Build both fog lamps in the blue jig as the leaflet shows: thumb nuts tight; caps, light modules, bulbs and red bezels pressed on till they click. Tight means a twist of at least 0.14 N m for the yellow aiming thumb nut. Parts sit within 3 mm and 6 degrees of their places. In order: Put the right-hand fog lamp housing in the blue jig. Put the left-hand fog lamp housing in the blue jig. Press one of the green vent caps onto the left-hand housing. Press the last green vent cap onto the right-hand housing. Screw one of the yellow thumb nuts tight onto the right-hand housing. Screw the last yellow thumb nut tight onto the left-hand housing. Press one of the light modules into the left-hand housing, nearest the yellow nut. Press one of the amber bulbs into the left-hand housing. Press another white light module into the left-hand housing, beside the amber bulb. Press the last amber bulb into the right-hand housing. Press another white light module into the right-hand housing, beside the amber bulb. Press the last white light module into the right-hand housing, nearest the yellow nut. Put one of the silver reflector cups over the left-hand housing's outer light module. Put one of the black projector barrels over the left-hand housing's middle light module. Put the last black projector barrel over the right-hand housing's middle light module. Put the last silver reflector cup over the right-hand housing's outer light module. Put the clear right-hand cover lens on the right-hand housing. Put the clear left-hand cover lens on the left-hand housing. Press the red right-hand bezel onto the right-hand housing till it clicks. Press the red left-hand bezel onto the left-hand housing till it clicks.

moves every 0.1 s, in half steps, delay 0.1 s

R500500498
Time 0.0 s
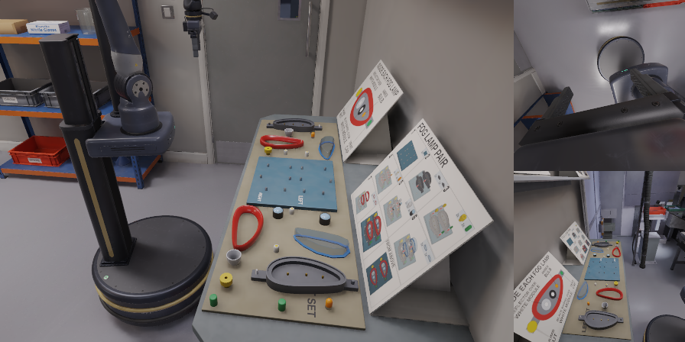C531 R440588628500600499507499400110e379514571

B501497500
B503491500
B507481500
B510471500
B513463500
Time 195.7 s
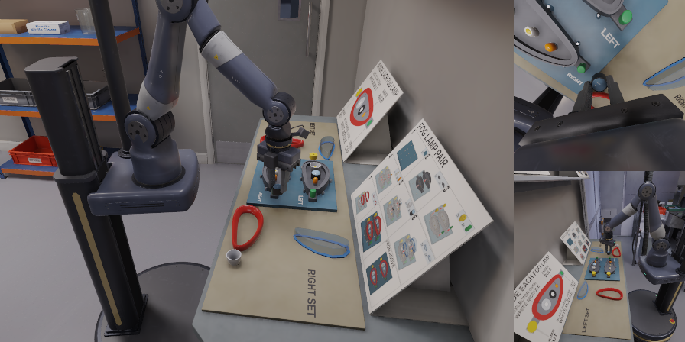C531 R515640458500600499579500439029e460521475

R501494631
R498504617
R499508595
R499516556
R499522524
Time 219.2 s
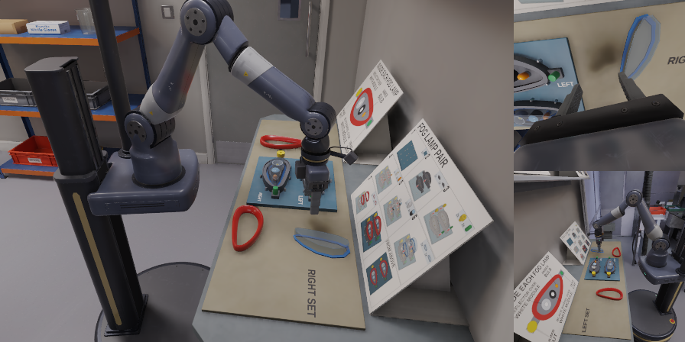C531 R537641434500600500498500400070e475533463

R529518411498544500500
R522530436498522500500
R512532465
R503528488
R498514500
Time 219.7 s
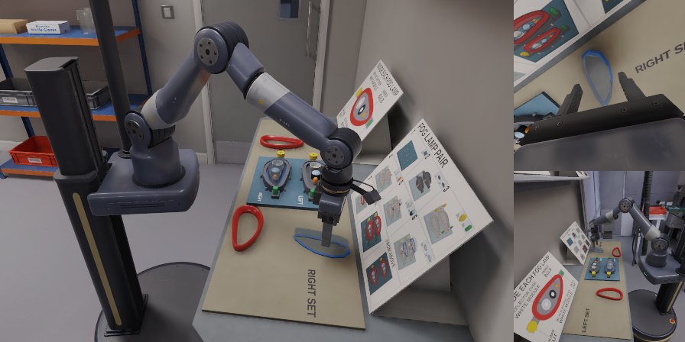C531 R545646413499600501462500407070e483545451

hold
R498498502
hold
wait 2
R498498502
R498498504
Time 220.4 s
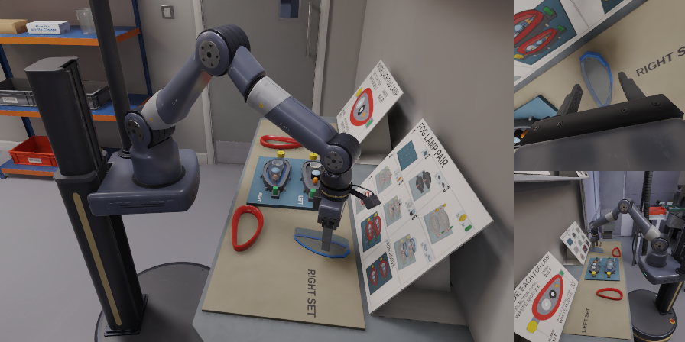C531 R545648413500600500463500407070e483545451

hold
hold
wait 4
R500508502
R500518504
R498522504
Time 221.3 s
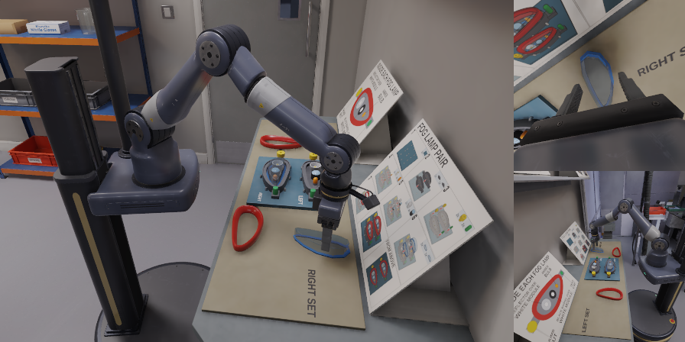C531 R545650414500600500463500407070e483545451

R498520502
R498512500
hold
hold
R498498502500500500472
hold
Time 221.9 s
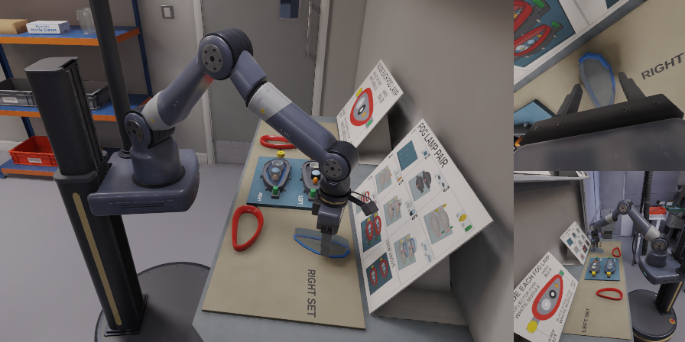C531 R545653414500600500463500407070e485547450

hold
hold
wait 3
R498498500500500500504
hold
hold
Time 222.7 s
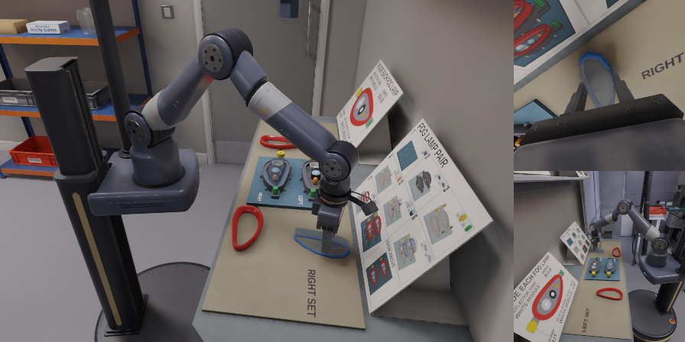C531 R544653414500600500463500407049e485547450

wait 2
R500486500
R500472502
R498448514
R498434532500496498500
R501436564500478498500
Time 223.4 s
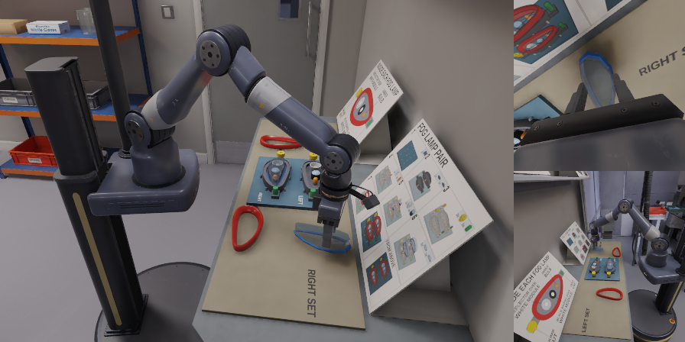C531 R545647415500600500463500407049e483544452

R501452595500456498500
R502472601500438496500
R503488599503426494500
R503496593501420494500
R503498593499420494500
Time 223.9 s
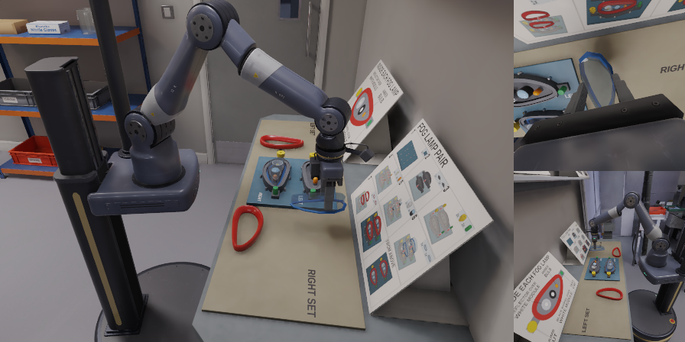C531 R545637437503600501506501400049e477534465

R503498593499420494500
R503498593499420494500
R503498593497422494500
R503500593497420492500
R503498593497420492500
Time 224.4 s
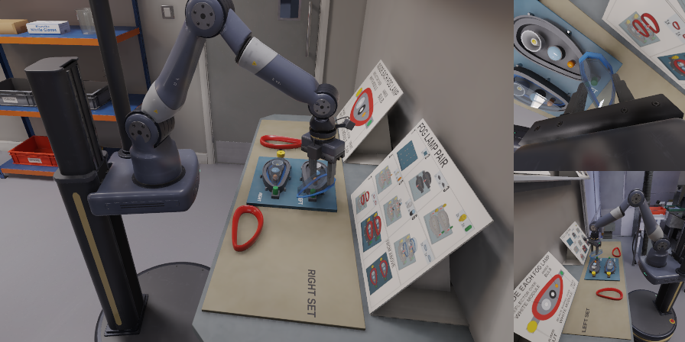C531 R547637463507600503574497432049e475529476

R501498595497424492500
R501500591497442494500
R501502581496462496500
R502508555498480498500
R501514528
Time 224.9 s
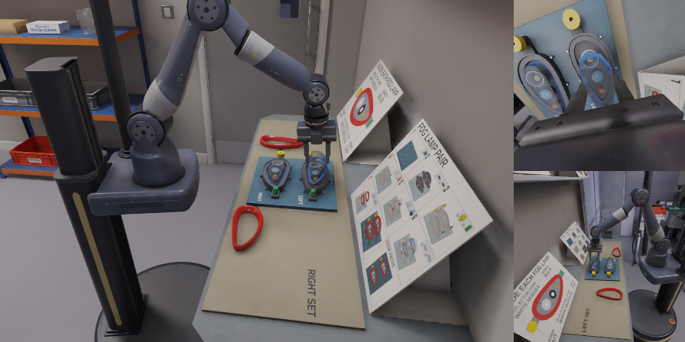C531 R548637488511599505599490486049e473528486

R499510508
R498504502502500498500
hold
R498498498500500500500
hold
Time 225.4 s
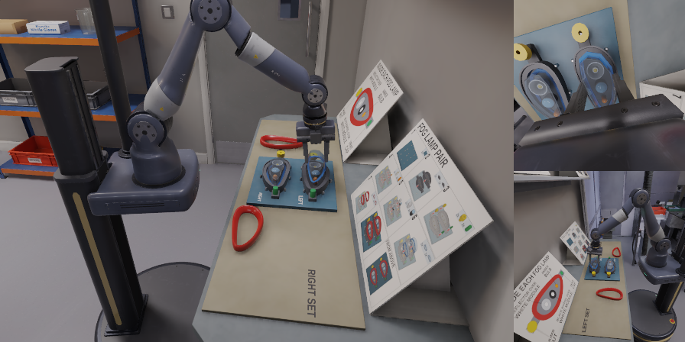C531 R548639492512599506599489489049e475528488

hold
hold
hold
hold
hold
hold
R498500498
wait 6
R498506498
R498516498
R498518498
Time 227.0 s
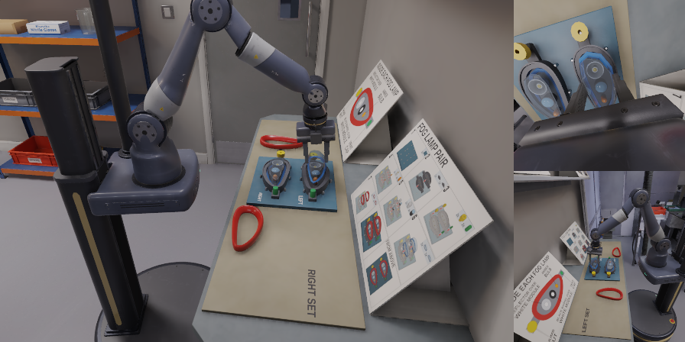C531 R548640491511599506599489489049e475529487

R498516500
R498512498
R496508496
R497502494
R497500494
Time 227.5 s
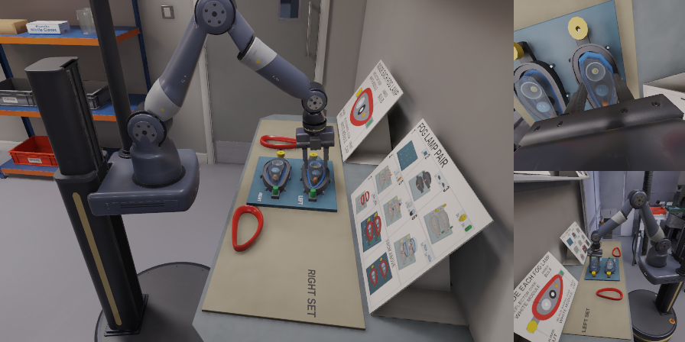C531 R547644491511599506599490489049e477530487

R496502498494500501500
R496504502488500503500
R496506502491500507500
R498508500499500512500
R500510500500498514500
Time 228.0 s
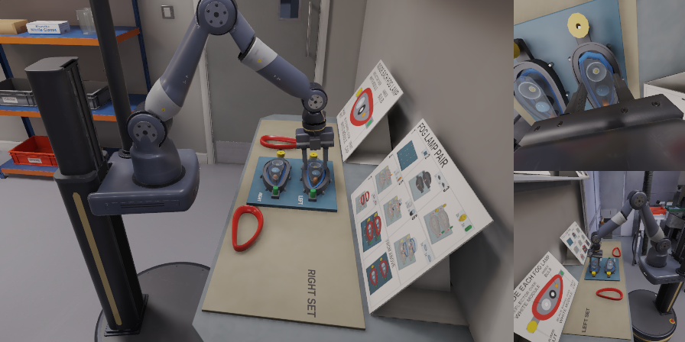C531 R547645491509600500599491490049e478531489

R502508502498498514500
hold
hold
R498500500
hold
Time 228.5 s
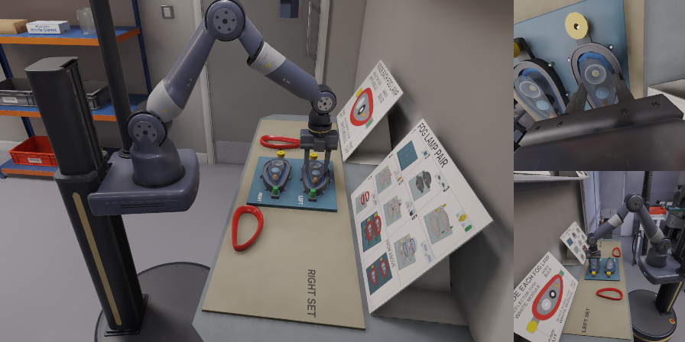C531 R548647491500600500600500492049e482534489

R498500500500500500510
R498500500500500500508
hold
hold
hold
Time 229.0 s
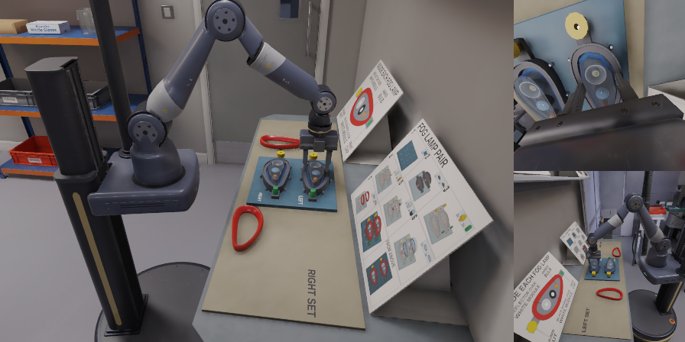C531 R548647491500600500600500492057e482534489

hold
R500476500
R498456502
R492460513
R484476530500494500500
R473490559500474500500
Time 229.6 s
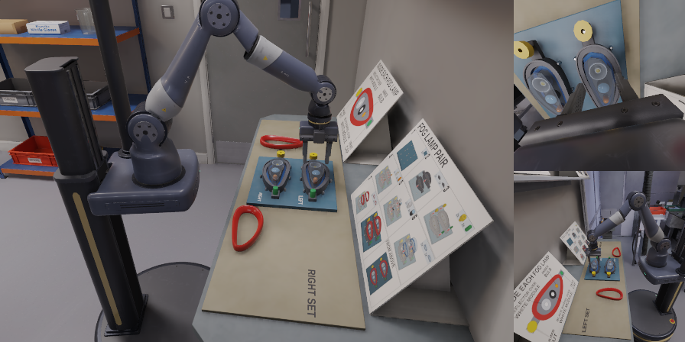C531 R547641493500600500600500492057e479532489

R462498586500454500540
R455502608500430500540
R450500619500414500540
R445502624500404500532
R445502624502402500500
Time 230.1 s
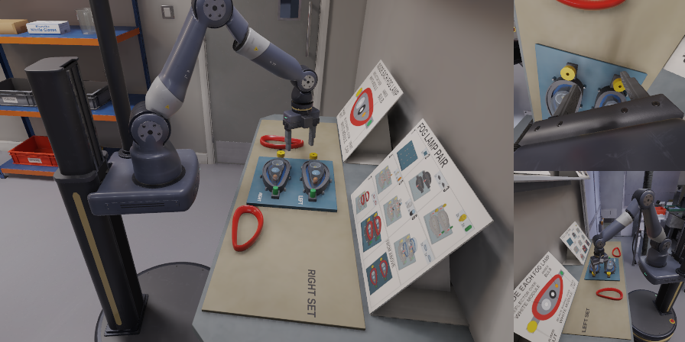C531 R536640520500600499587500549082e473528500

R447502623502404500500
R448504619500412500500
R456516604500436500500
R467528579502464500500
R481534544502486502500
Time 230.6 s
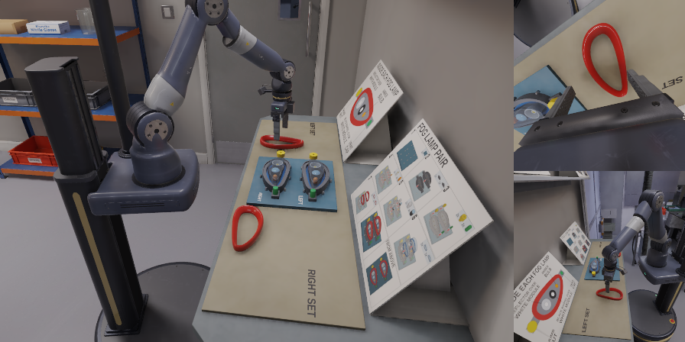C531 R523643550501600499530501595100e468529514

R492530513
R498516500502500500500
hold
hold
R500500498
hold
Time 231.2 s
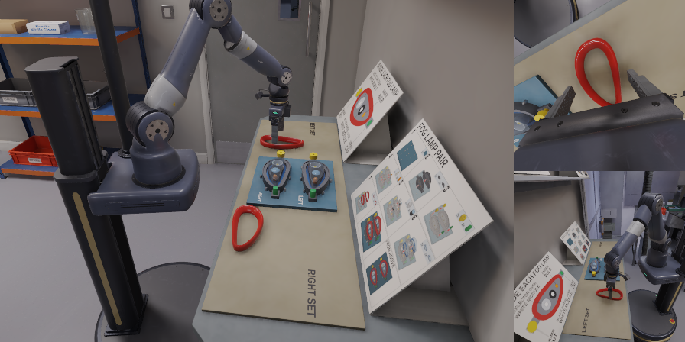C531 R521648554500600500527500596100e470532519

hold
R498498498
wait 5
R498514498500502500500
R498528496500504500500
R498534496
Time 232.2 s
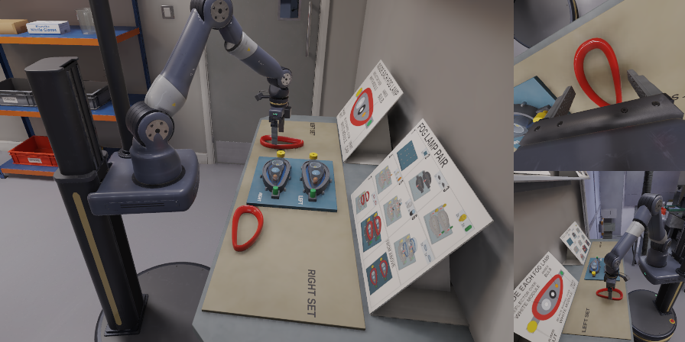C531 R521651554500600500528500596100e470533519

R500528498
R498518500
hold
R498498498
R498498498500500500470
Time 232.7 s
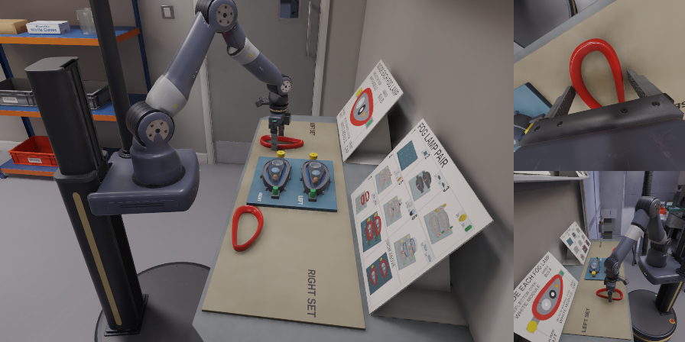C531 R521656554500600500529500596100e473535521

hold
hold
hold
hold
hold
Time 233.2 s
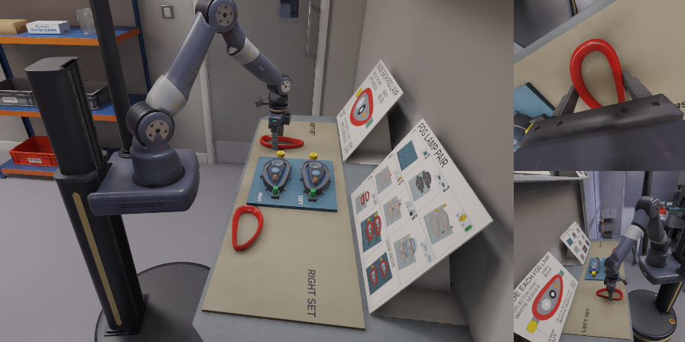C531 R521656554500600500529500596082e473535521

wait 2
R500474496
R499450492
R496430467500506498500
R493422441500516500500
R491436418500540500500
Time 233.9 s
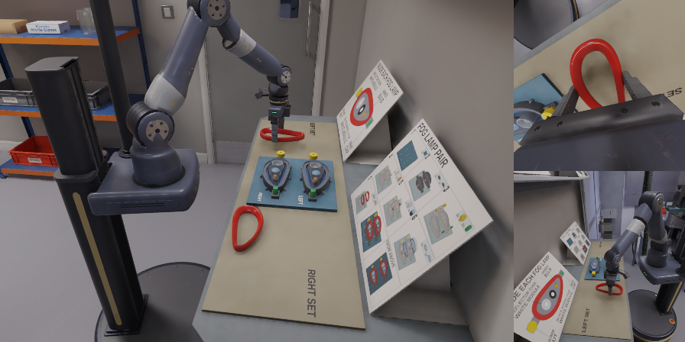C531 R521645550501600500532500595082e469531517

R490462410500564500500
R491480406500578500500
R493490407500584500500
R493496409500584500500
R491498408500582500500
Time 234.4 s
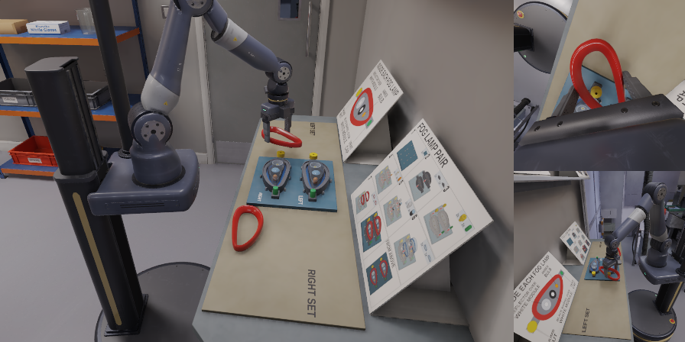C531 R519637526501600500583499556082e460522503

R490500410500582500500
R493500409500582500500
R492500411500570500500
R492500416500554500500
R493502439500532500500
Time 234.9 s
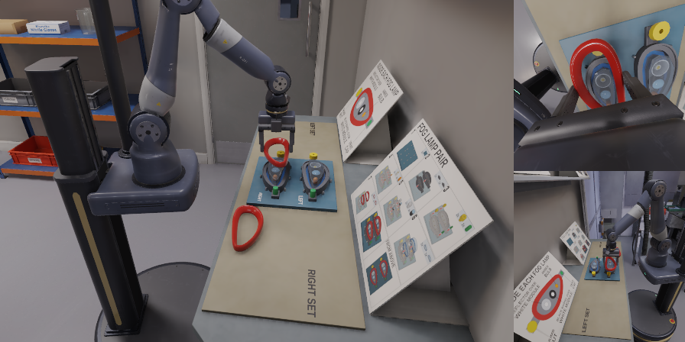C531 R517637501501600501599499487082e456519493

R496504463
R498502482
R499500494
R500500500500500500500
hold
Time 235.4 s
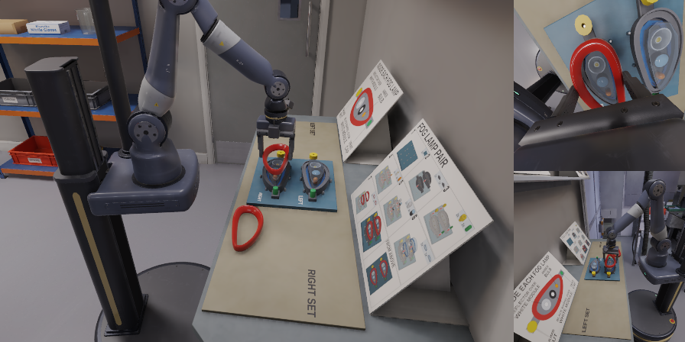C531 R516638494501600501597499478082e456519490

hold
hold
hold
R498498498
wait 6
R500510500500498500500
R500522498500496498500
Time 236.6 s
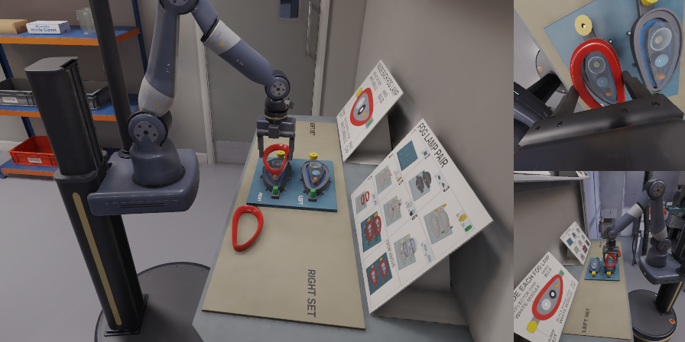C531 R516638494501600501597499478082e456519490

R500528498
R500530498
R500528500
R498524500
R498520500
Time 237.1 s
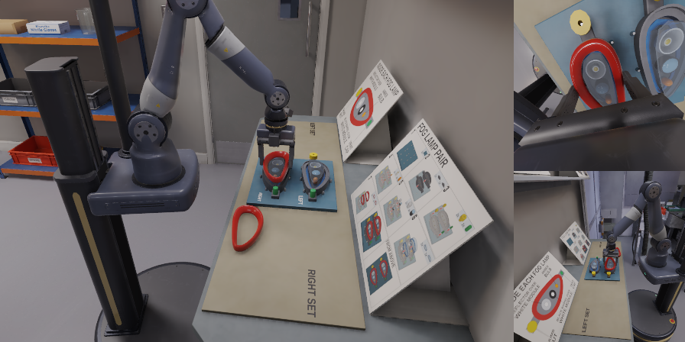C531 R516645494502600501598499479082e461521490

R498520498
R500522498
R500526498
R498526498
R498524498
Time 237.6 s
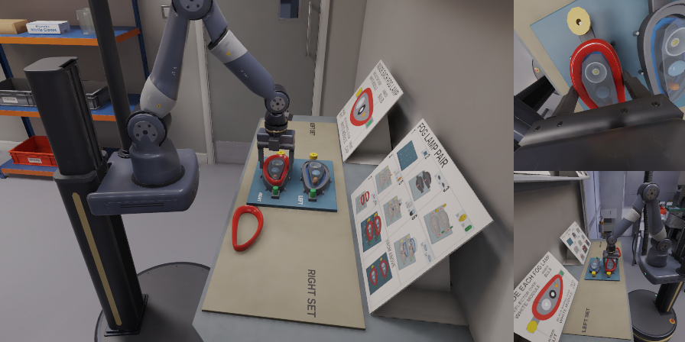C531 R516648494501600501598499479082e464522490

R500512498
R500502498
R500496498
R500490498
hold
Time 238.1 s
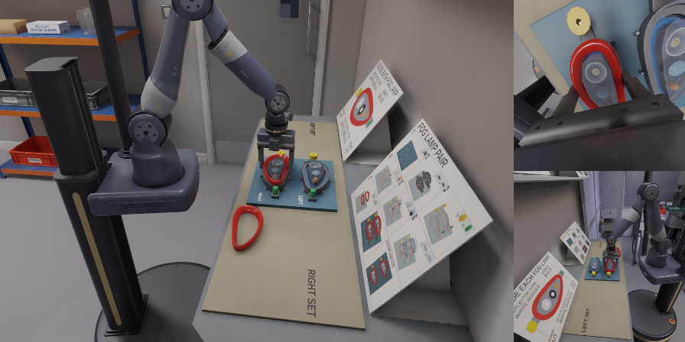C531 R516648494501600501598499479082e463522490

hold
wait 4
R498496500500500500500
R498498500
R498504500
R498508500500502500514
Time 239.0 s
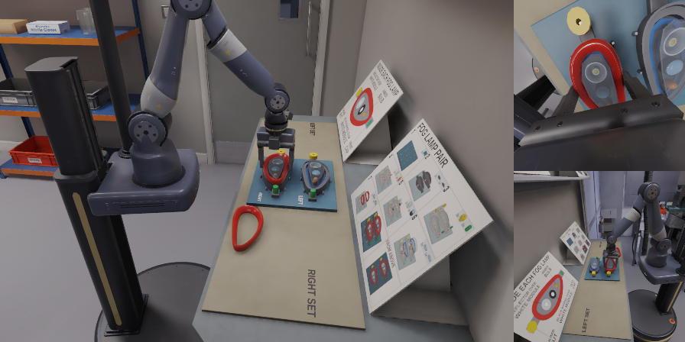C531 R516647494502600501598499479082e463522490

hold
hold
hold
hold
hold
R498488498
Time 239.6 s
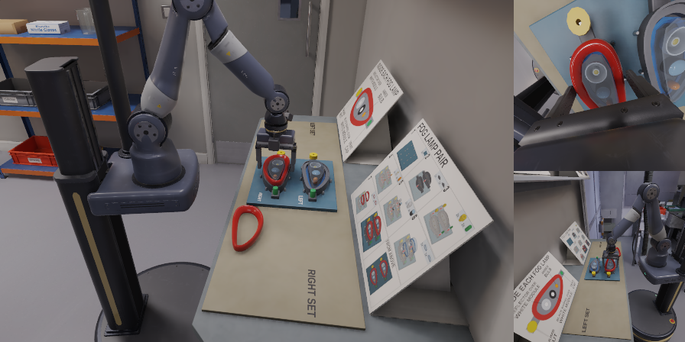C531 R516648494502600501598499478096e464522490

R498476496
R494468483
R486468466500498500500
R475480435500496500500
R466492407500494500504
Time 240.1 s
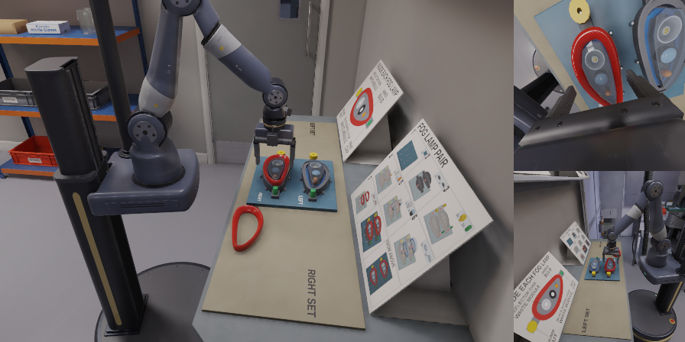C531 R514641489502600501598498479096e458520488

R462498391498490502500
R459500384498488502500
R456500380498488502500
R456500380498488502500
R458500380498488502500
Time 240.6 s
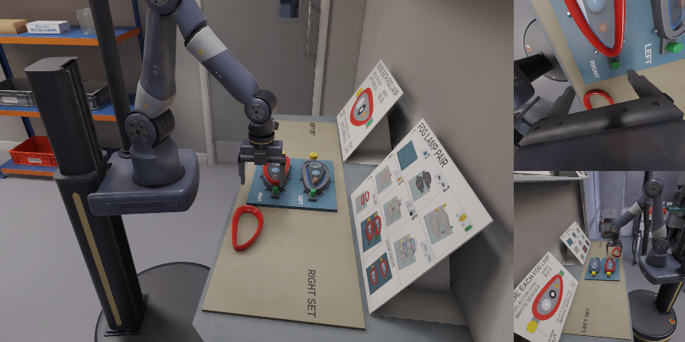C531 R503641459501600501599500489100e452518478

R459502386498490502500
R465516407498492500500
R474530431
R489534460
R496528485498500502500
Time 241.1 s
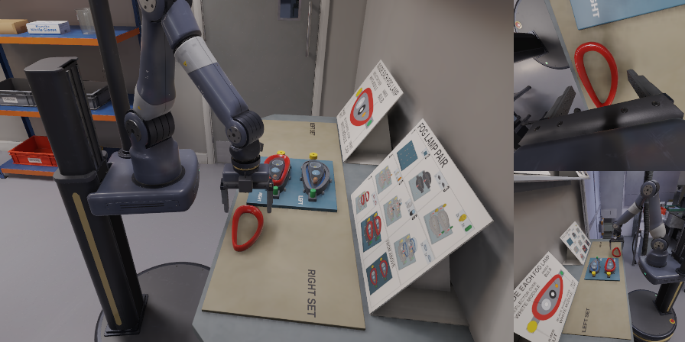C531 R495645435501600501600499496100e452520467

R500516498
hold
hold
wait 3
R500500502
hold
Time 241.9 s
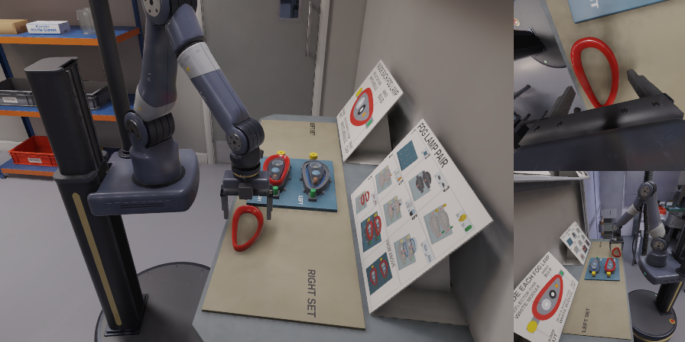C531 R495648434500600500600500496100e455522464

hold
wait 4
R500502504
R499506508
R499516506
R500526502
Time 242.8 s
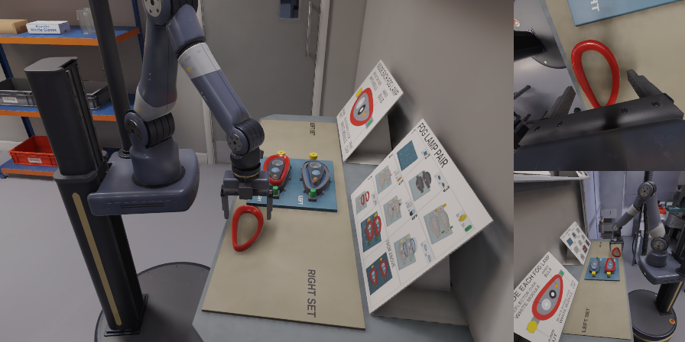C531 R495649435500600500600500496100e455522464

R500532500
R498528500
R498516500
hold
hold
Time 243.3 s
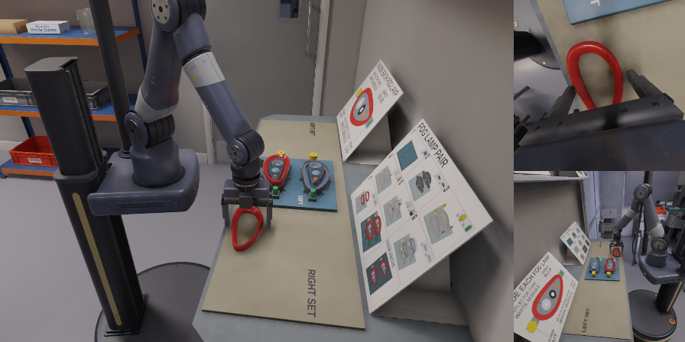C531 R495656435500600500600500496100e460525461

R500500500500500500470
hold
hold
hold
hold
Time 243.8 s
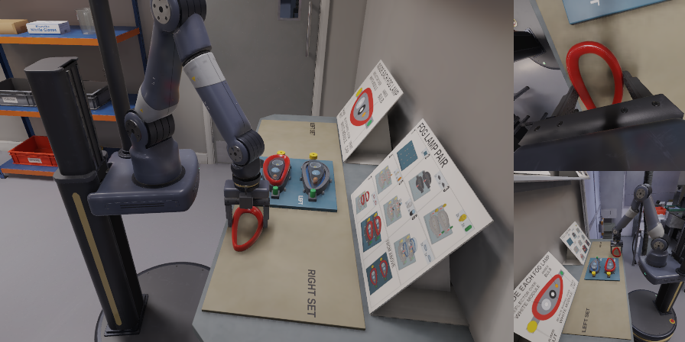C531 R495656435500600500600500496082e460525461

hold
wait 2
R500476502
R504450504
R520430522
R539424543
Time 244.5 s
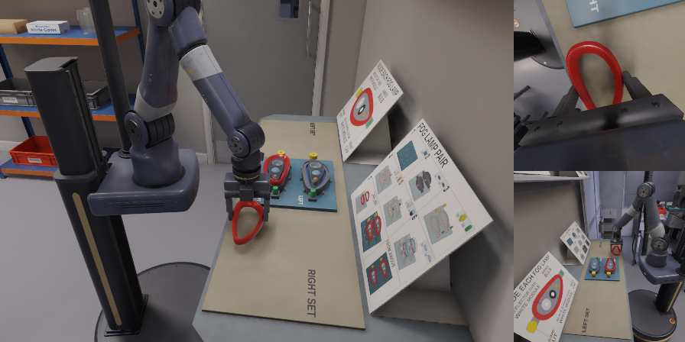C531 R496649436500600500600500496082e456522464

R563438566
R579460582
R586482591
R590494595
R592500595502502498500
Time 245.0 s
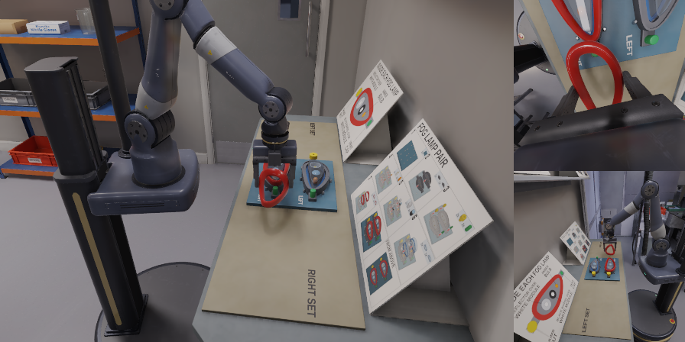C531 R515637456499600499600501496082e456520475

R592500593
R590500593
R588500593
R579502582
R565502566500502500500
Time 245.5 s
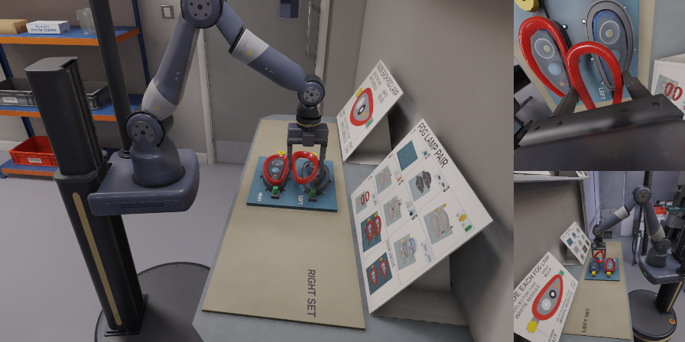C531 R539637481500600500600500495082e470526484

R543504543
R525506527
R509504511502500498500
hold
hold
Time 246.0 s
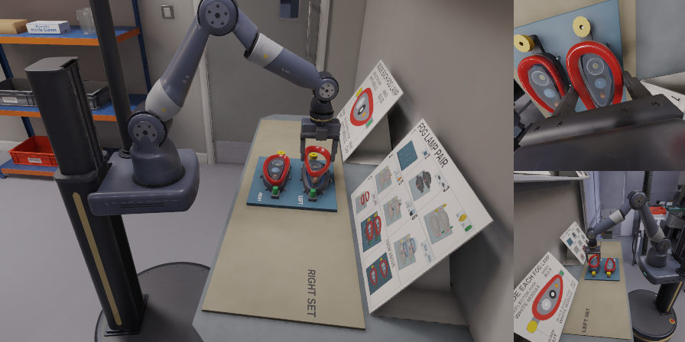C531 R548638490500600500600500494082e478531489

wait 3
R498498498
hold
hold
R498498498
hold
hold
R498498500
hold
hold
R498508500
R496520498498500500500
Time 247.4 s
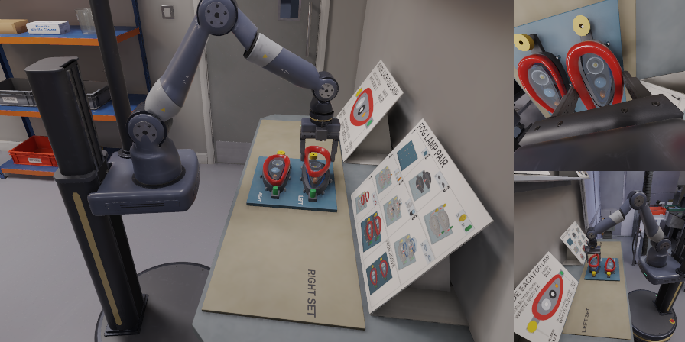C531 R548638490500600500600500494082e478531488

R498528498
R498530500
R498528500
R498522500
R498520498
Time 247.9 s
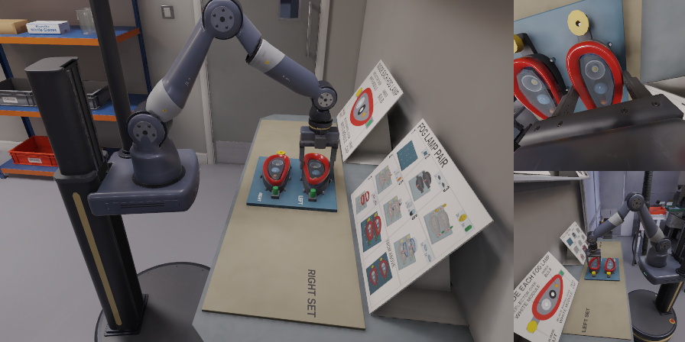C531 R548645490500600499600500494082e481534489

R498520498
R498518500
R498526500
hold
R498520498
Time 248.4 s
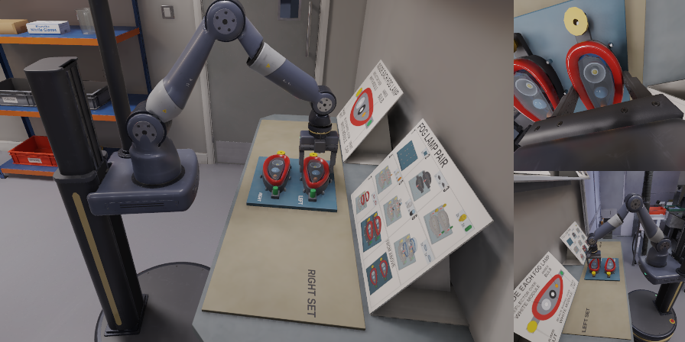C531 R548648490500600499600500494082e483535489

R498510498
R498500498
R498492498
R498488498
hold
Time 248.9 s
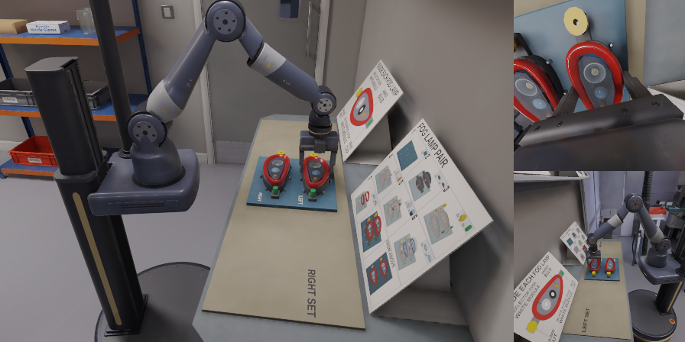C531 R548648490500600499600500494082e483535489

hold
hold
hold
R498496500
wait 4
R500502500
R500506500500500500514
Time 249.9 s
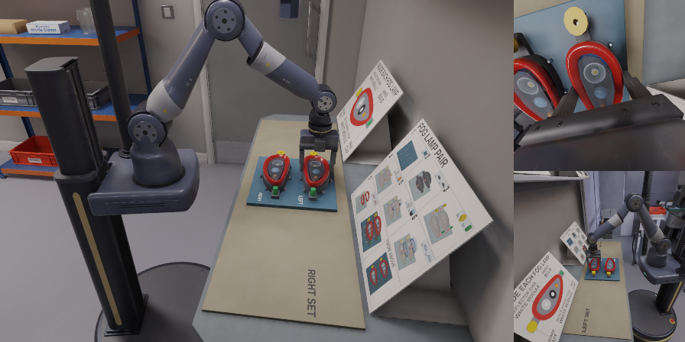C531 R548647490500600499600500494082e482534489

R498504500
hold
hold
R498500498
hold
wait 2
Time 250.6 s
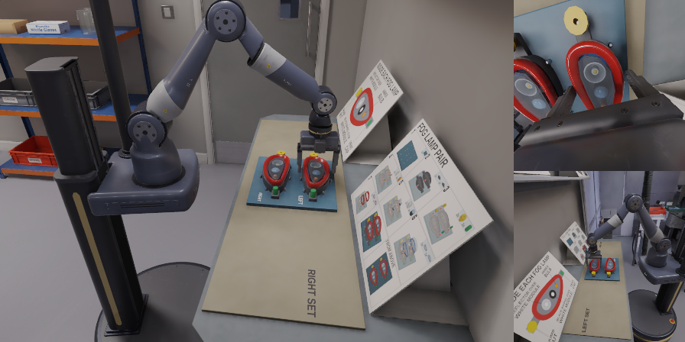C531 R548648490500600499600500494096e483535489

R498474500
R498446500
R492416501
R484394502
R459388505
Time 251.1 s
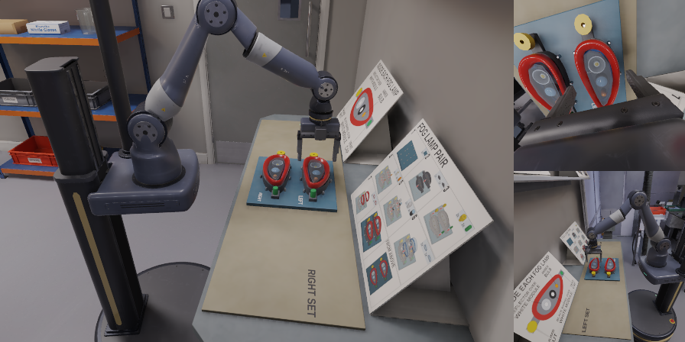C531 R547634490500600499600500494096e478531489

R433398508
R402430513
R381466516502500500514
R383490517
R402498513
